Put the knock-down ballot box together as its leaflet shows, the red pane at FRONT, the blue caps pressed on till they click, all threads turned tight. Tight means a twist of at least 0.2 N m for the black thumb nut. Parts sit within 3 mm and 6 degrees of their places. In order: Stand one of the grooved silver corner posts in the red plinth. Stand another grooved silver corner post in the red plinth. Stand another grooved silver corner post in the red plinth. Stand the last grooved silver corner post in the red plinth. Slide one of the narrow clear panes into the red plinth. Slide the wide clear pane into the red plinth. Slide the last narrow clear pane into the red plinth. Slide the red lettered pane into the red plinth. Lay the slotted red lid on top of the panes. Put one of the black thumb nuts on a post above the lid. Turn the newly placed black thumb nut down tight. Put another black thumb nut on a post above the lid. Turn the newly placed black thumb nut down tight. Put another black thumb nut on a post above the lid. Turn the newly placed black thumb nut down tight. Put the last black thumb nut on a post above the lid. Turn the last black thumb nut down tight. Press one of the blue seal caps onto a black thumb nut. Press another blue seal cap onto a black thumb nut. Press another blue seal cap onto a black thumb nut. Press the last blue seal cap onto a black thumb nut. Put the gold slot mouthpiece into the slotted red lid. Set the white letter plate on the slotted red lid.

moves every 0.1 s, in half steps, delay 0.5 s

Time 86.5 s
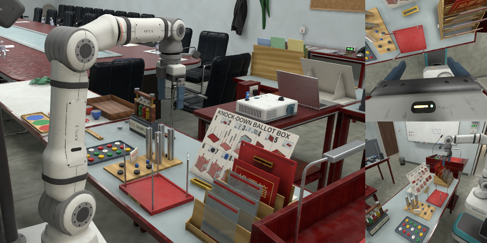C519 R491591554500600499551500414110e435536480

hold
B500500503
B500500510
B500500521
B500500534
R498500502 B500500547
B501501561
B501501573
R498500500 B501501584
B502502594
B501502603
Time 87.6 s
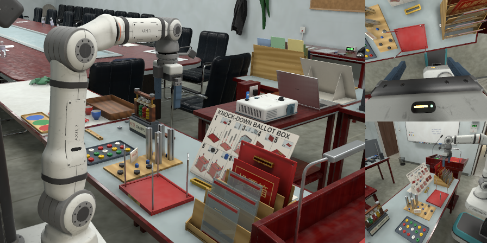C519 R486591558499600499556500417110e434536481

R498500500 B501503609
B501504614
R498500502500498500500 B502505617
B500504616
B500505617
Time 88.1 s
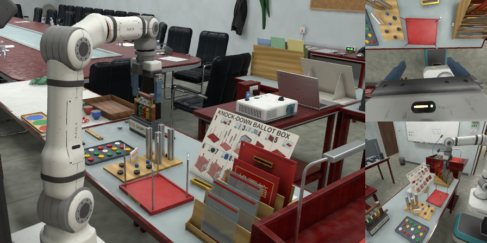C519 R465591570500600499572500430110e431536484

B502509611
B501508606
B498506600
B502510592
B502512582
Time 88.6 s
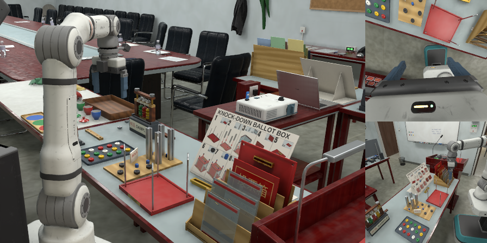C519 R431590578500600500590500456110e425536487

R498506508 B500508569
B501509564
B503511552
R494506508 B502510541
R508496496 B502510530
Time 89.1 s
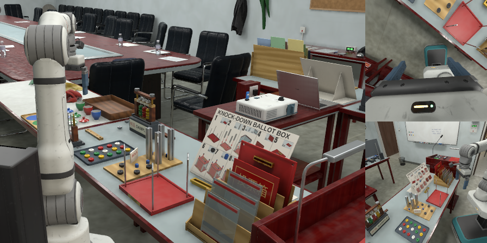C519 R396592580501600499599499483110e418536488

R504496498500502500500 B502511518
B507511509
R504500502 B517511505
B529510496
R498504506500500500500 B536509485
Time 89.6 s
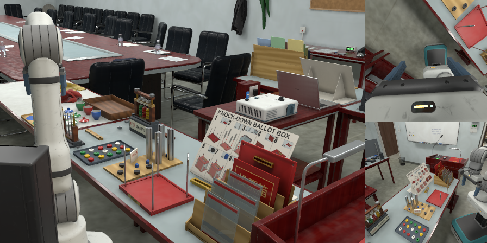C519 R383590575500600500600500497110e414536488

B540507483
B541507482
B539506482
B533506482
B524506481
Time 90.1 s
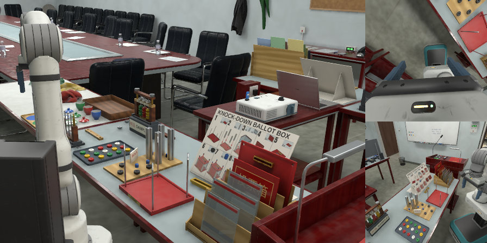C519 R377591585501600499600499501110e413536500

R500498496 B513506481
hold
hold
hold
hold
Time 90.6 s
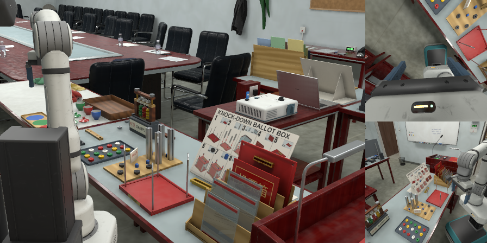C519 R376591604500600499600500501110e413536518

hold
hold
hold
hold
R528508511500506500460 B500500500
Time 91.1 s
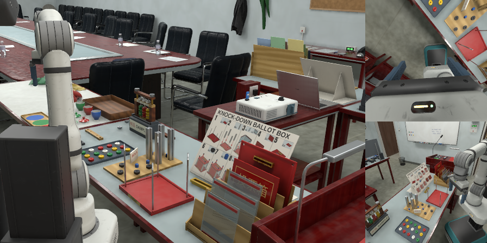C519 R379591606500600499600500498110e413536519

R559520526500512500460
R582528537500516500460
R592530538500520500460
R598530542500522500460
R600532544500520498460
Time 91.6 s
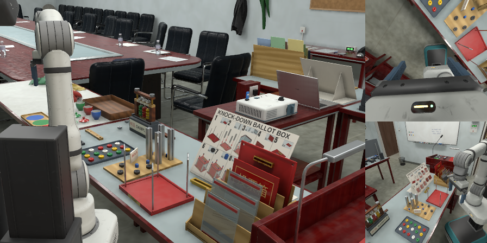C519 R381591606500600499600500496110e413536519

R598532544500520498460
R598532542502522498500
R600532544502522498500
R600532544500520500500
R598534544500518500500
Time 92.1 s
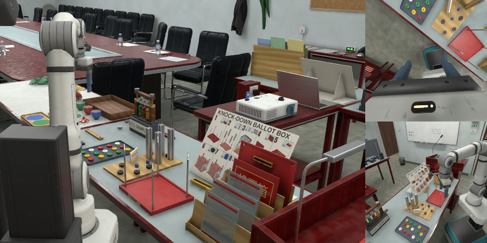C519 R406600617500600499598500479071e416537525

R600534544502518498500
R598536542502518498500
R596540542500518498500
R594546542500520498500
R592552540500520500500
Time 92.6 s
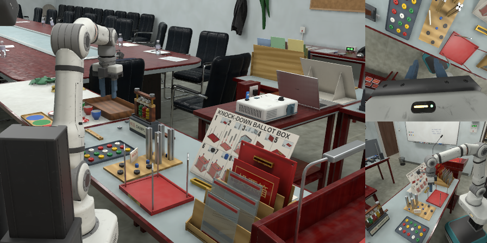C519 R432608629499600499592500461040e421540537

R586560536502522500500
R580568535502524498500
R565578529500526498500
R551584522500528500500
R533582515502524500500
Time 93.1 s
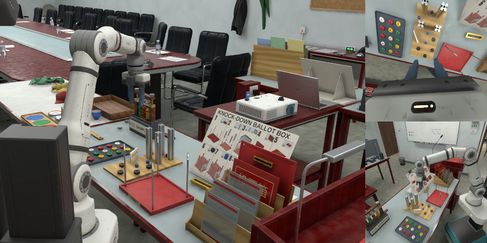C519 R458620640499600499584500445040e431547553

R516570507502518498500
R504542502500510498500
R500514500500504500500
hold
hold
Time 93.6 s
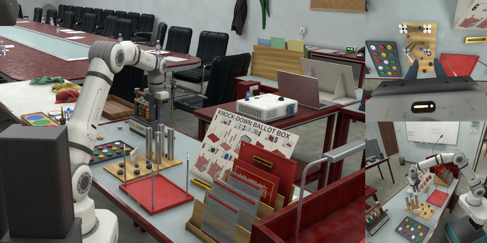C519 R474641647499600499568500427040e440556565

R500514500
R500530500
R500538500
R502536502
R502534500
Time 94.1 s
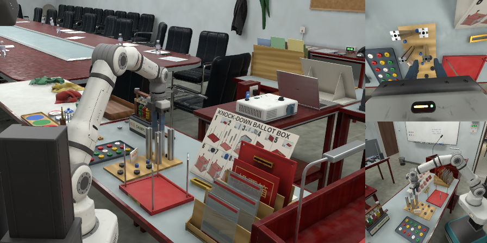C519 R474646647499600500565500424040e441557566

R500534500
R500520500
R500506500
hold
hold
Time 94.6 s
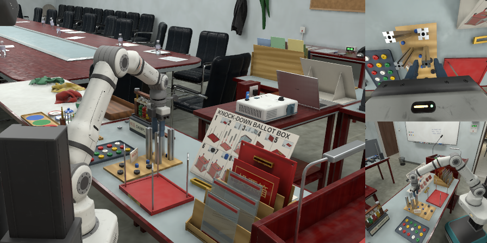C519 R475656648499600499565500424040e442560569

R500498500500500500460
hold
hold
hold
hold
hold
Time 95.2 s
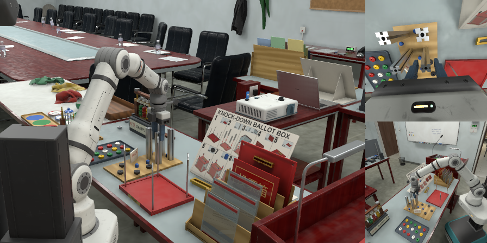C519 R475658648499600499565500424040e442560569

R500496500
R500468500
R500434500
R498408498
R498396496
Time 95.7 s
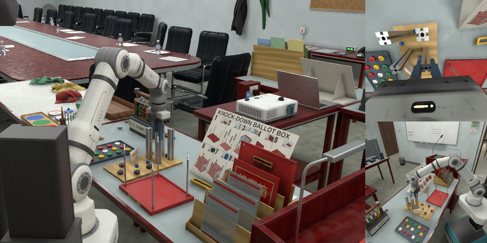C519 R475658647499600499565500424022e442560569

R500390488500502500500
R501390476
R500396462500502500500
R500402450
R499414432500502500500
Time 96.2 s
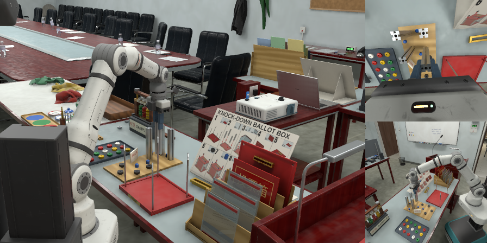C519 R474640647500600500565500424022e440556565

R501426418
R500440408498502500500
R500452400498502500500
R502466394
R501476390500502500500
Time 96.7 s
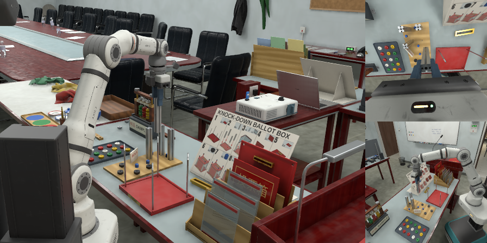C519 R475613636500600500563500423022e437547551

R501486390
R501492390498502500500
R501494388
R501498388
R499500388
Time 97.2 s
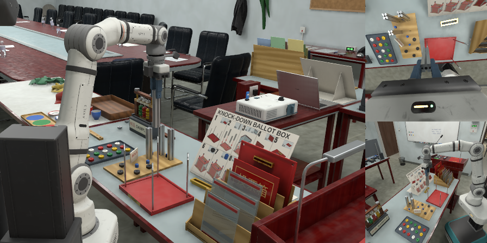C519 R475601609500600500562500422022e429538528

R499504388498502500500
R502508392
R502512398
R501518416498502498500
R501524438
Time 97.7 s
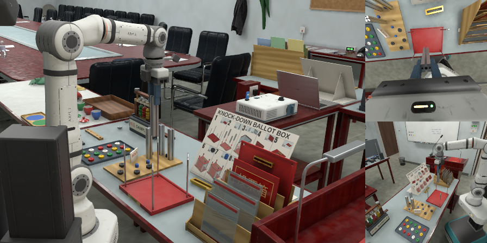C519 R475600579499600500561501421022e416535507

R503532464500502500500
R501536482
R500524492
R500508496
hold
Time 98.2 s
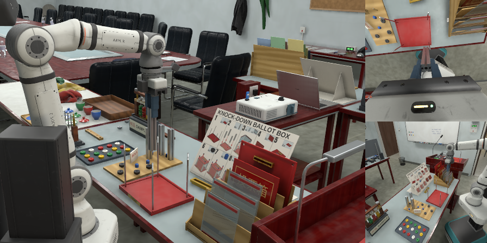C519 R475604554500600500560500420022e403537496

hold
R502504502
R502508502
R502510502
R500510500
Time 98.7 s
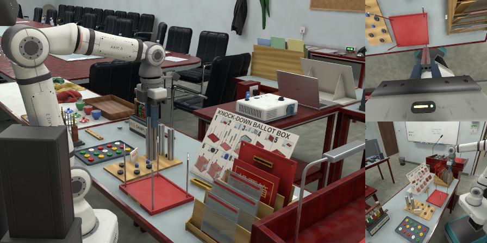C519 R476609552499600500559500420022e402537496

R500510500
R500508500
R500508500
R500508500
hold
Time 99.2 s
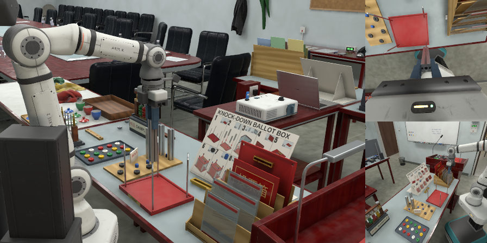C519 R476611552500600500559500420022e403537497

hold
hold
R500524500
R500550500
R500564502
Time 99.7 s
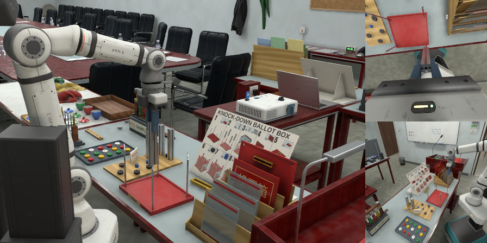C519 R476613552499600500559500420022e403537497

R500564502
R500564500
R500564500
R500564500
R500564502
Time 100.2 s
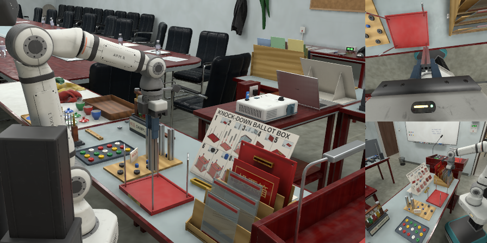C519 R476622552499600500559500420022e405537498

R500564502
R500562502
R500560502
R502558502
R502544502
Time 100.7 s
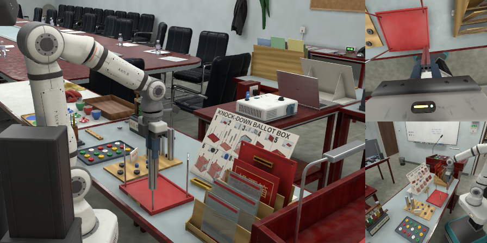C519 R476640552499600500559500420022e411536503

R500528502
R500512502
hold
hold
R500500500
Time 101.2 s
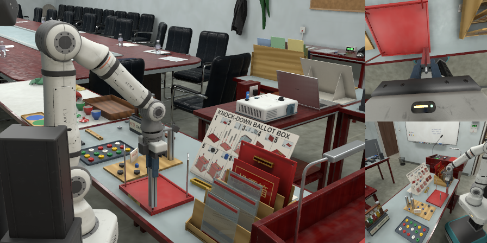C519 R476656552499600500559500420022e420535510

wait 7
R500500500500500500518
hold
hold
hold
hold
hold
R500492500
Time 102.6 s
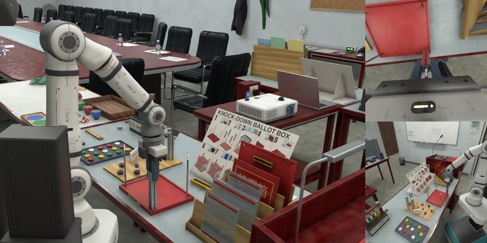C519 R476657552500600500559500420024e421535511

R500466500
R500440500
R500426500
R500428502
R500440508
R501452514498498500500
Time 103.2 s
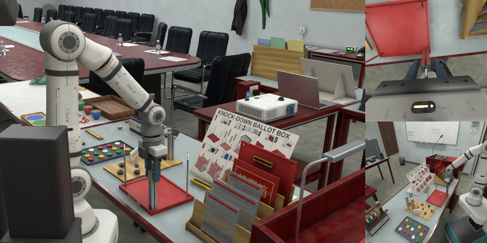C519 R476656552499600500559500420040e419535509

R503462526
R506466542
R509466566
R512468588500498500500
R512476602
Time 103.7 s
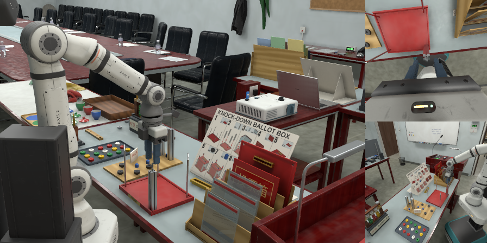C519 R476638553500600500560500420040e410536502

R512482606502498502500
R512488608502498502500
R515492609
R513496610
R513498610502498500500
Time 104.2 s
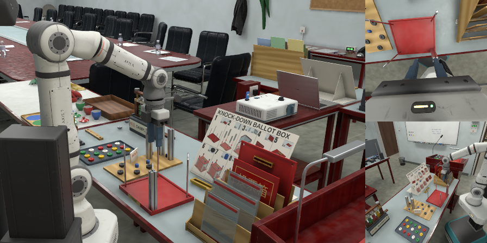C519 R478629570500600499561499421040e419535510

R515500609
R515502609
R515506609
R513510610
R512514608502498500500
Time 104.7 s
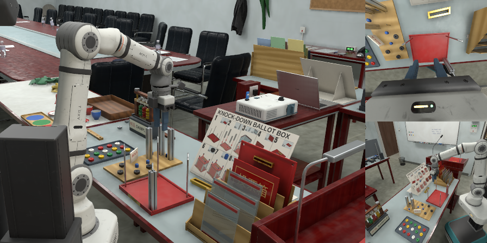C519 R481626599499600499562499421040e432539529

R512520608
R514530603
R514538600500498500500
R511546584
R507552564502498500500
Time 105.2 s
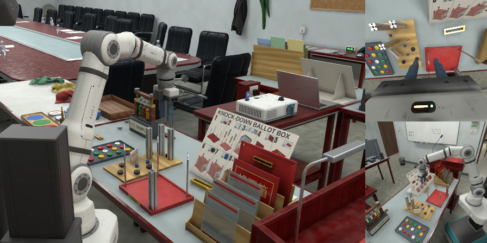C519 R484628629500600499562500422040e441549552

R506554542
R505554526502498498500
R503550514
R500546506
R500540500
